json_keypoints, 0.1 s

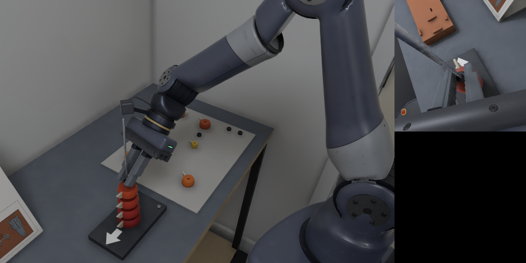R 400 312 151, -15 64 -76, 98 21 -2, 14. Base. Camera -69 516 661, 62 -51 -60, -58 -81 8
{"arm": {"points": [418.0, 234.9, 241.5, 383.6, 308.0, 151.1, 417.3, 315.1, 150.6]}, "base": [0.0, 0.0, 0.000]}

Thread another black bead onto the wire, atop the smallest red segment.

{"arm": {"points": [418.0, 234.4, 232.8, 390.7, 309.0, 142.3, 410.3, 313.1, 142.0]}}
